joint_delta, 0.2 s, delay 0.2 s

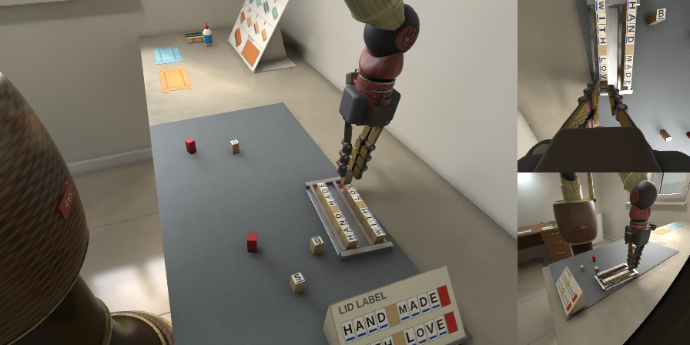R joints -5 56 27 55 0 45 94, 730 68 86, -8 -1 -100, -100 -2 8, 17. Torso joints 413. Camera 443 -407 522, 14 75 -65, 98 -20 -2

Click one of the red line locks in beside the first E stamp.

R501522499486500491499496
